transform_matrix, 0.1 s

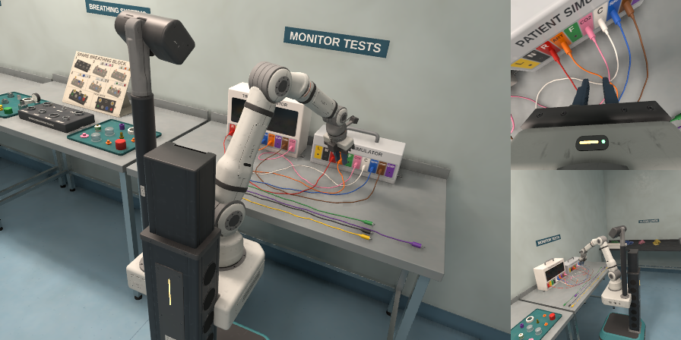R 590 -245 931, 37 -19 -91, -46 -89 0, 25. Base. Camera -748 -417 1557, 82 32 -47, 40 -91 7
matrix: 0.808 -0.456 0.373 0.590 -0.416 -0.890 -0.189 -0.245 0.418 -0.002 -0.909 0.931; gripper: 0.025
base: 0.000 0.000 0.000

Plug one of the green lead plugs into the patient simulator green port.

matrix: 0.733 -0.590 0.338 0.554 -0.537 -0.807 -0.244 -0.269 0.417 -0.002 -0.909 0.930
